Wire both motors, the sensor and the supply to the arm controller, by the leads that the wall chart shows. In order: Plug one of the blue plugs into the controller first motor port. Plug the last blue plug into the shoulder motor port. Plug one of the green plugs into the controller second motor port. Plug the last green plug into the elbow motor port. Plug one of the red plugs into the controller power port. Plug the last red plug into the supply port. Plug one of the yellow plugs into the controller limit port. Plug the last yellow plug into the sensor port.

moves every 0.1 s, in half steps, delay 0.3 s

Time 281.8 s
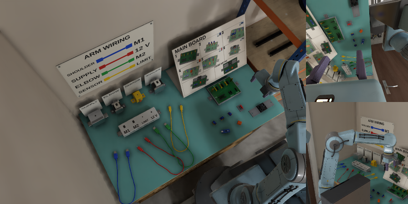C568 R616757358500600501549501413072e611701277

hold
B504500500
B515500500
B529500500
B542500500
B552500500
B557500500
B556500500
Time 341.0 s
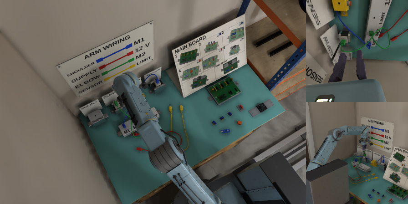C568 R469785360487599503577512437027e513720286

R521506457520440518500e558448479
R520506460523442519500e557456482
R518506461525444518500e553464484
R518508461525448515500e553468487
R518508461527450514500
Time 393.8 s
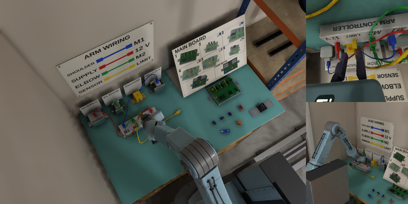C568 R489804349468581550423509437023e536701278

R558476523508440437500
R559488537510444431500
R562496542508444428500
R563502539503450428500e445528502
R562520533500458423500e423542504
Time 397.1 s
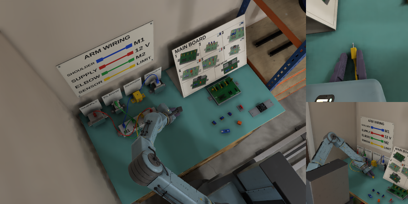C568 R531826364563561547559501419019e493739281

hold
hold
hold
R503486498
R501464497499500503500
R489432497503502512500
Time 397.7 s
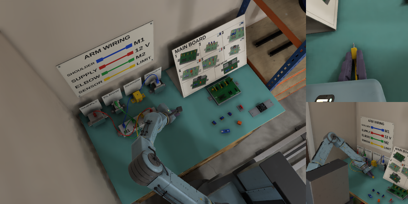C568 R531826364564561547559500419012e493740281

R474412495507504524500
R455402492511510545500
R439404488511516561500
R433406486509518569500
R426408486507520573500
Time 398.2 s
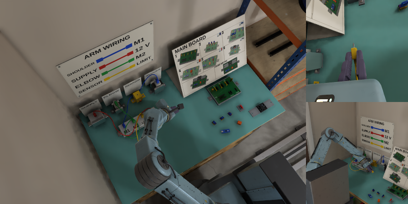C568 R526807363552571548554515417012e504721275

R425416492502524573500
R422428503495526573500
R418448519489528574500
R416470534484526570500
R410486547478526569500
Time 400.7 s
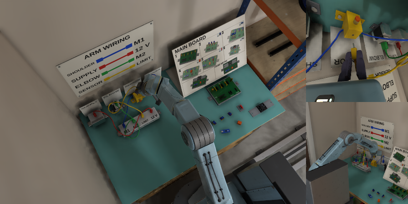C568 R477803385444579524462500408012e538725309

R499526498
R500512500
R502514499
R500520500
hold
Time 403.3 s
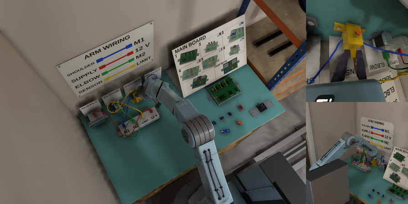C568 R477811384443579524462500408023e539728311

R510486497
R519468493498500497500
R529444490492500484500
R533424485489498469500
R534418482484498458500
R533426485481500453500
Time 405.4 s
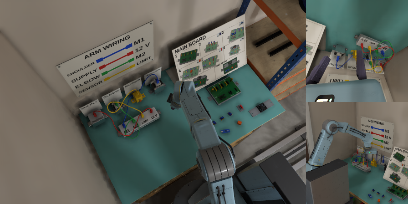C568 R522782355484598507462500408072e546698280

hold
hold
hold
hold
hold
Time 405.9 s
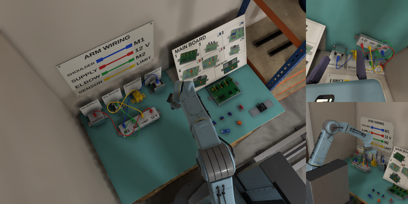C568 R522782355484598507462500408072e546698280

done
